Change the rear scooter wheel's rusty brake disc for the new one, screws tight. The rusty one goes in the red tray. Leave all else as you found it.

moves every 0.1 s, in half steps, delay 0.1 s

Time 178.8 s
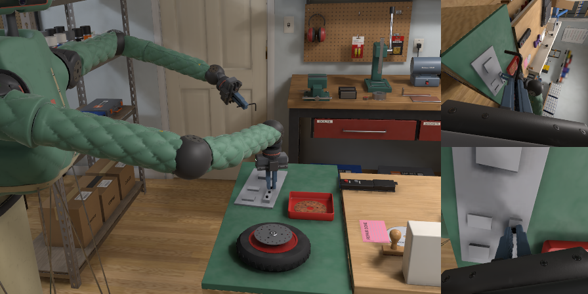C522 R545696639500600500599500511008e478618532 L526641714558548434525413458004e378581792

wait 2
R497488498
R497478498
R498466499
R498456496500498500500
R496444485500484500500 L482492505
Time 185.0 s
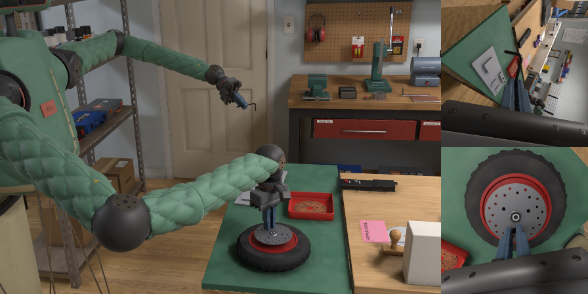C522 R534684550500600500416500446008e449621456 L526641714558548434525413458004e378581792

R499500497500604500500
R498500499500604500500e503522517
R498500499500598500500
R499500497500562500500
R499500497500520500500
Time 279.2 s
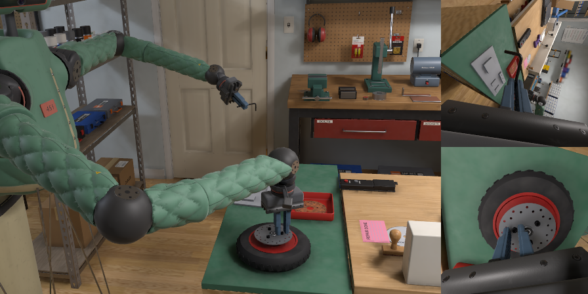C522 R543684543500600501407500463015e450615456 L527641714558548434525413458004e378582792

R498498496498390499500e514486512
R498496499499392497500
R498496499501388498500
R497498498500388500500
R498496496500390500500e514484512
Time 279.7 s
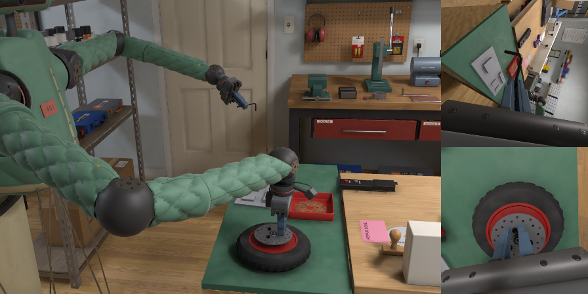C522 R543684543500600500485500401015e451611455 L527641714558548434525413458004e378582792

R497496498500392500500
R498496499500390500500
R498498499500390500500
R498498499500390500500
R497498498501388498500
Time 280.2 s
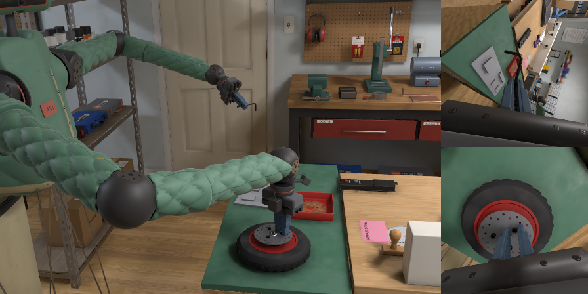C522 R543684543500600500584500446015e453606455 L527641714558548434525413458004e378582792

R497496498501388498500
R497496498500388500500
R498496499500388500500e513486513
R498498499500390500500
R498498499500390500500
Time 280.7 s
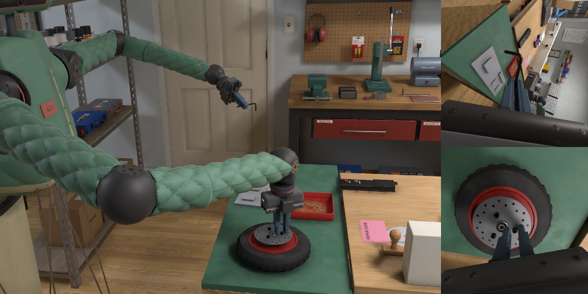C522 R543684543500600500589500546015e453602455 L527641714558548434525413458004e378582792

R498498499500390500500
R498496496501388498500
R497496498501390498500
R497496498498390499500
R498498499498392499500
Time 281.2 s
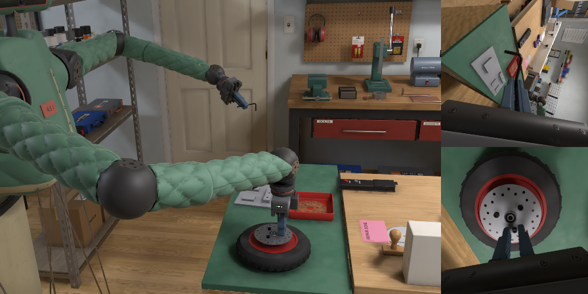C522 R543684542500600501514499599015e453601455 L527641714558548434525413458004e378582792

R498498499500388500500e513494516
R498498499500414500500
R497496498500460500500
hold
hold
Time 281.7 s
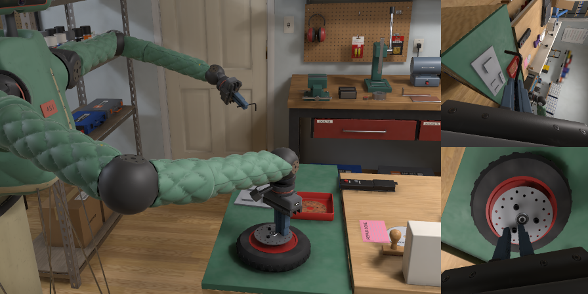C522 R543684543500600500439500579015e454599455 L527641714558548434525413458004e378582792

R498498499500500500485
hold
hold
hold
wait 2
R497496498501524498500
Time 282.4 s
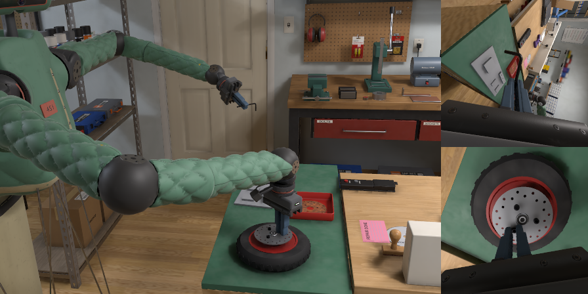C522 R543684543500600500439500579008e454599456 L527641714558548434525413458004e378582792

R497496498500570500500
R497496498500600500500
R498496499500610500500
R498496499502612501500e507508512
R498496499502610501500
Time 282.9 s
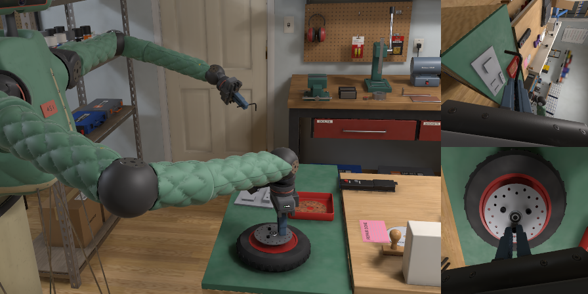C522 R543684543500600500500500600008e454601455 L527641714558548434525413458004e378582792

R497496498500608500500
R497496498500610500500
R497496498500612500500
R497496498500610500500
R498496499500612500500
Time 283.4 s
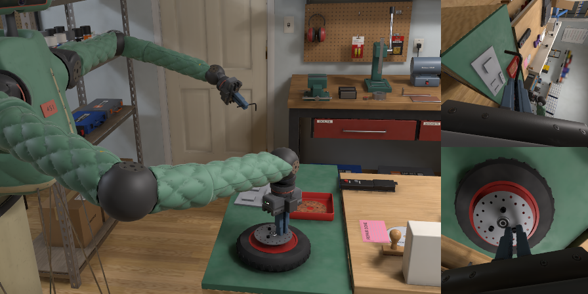C522 R543684543500600500586500551008e453603455 L527641714558548434525413458004e378582792

R498496499500610500500
R498496499501610498500e507512512
R498496499501610498500
R497496498500610500500
R497496498500610500500
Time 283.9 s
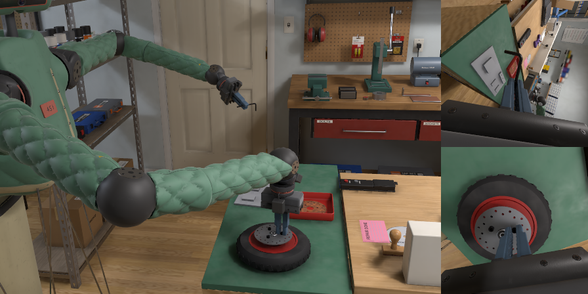C522 R543685543500600500587500450008e452606455 L527641714558548434525413458004e378582792

R497496498500612500500
R498496499500610500500
R498496499502608501500e507514514
R498496499502612501500
R497496498500610500500
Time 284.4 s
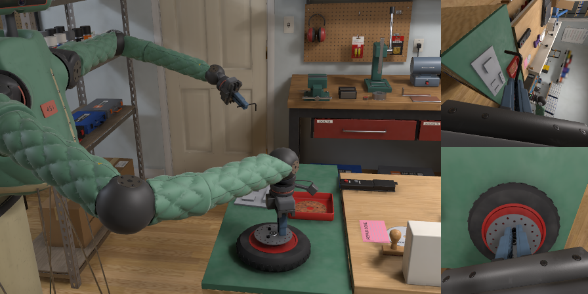C522 R543685543500600500501500400008e452610455 L527641714558548434525413458004e378582792

R497496498500612500500
R497496498500612500500
R498496499500608500500
R498496499500610500500e506514513
R498496499500612500500
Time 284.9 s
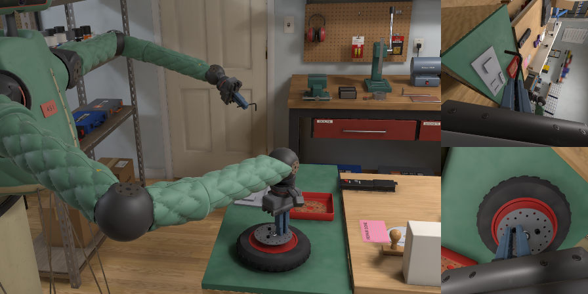C522 R543685543500600500414500448008e450614455 L527641714558548434525413458004e378582792

R497496498500612500500
R497496498502612501500
R497496498502586501500
R498496499500542500500
hold
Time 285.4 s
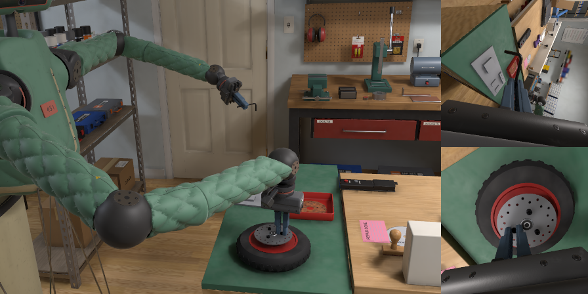C522 R543685543500600501411500545008e449619456 L527641714558548434525413458004e378582792

hold
hold
R497496498500500500510
R497496498501500498506
hold
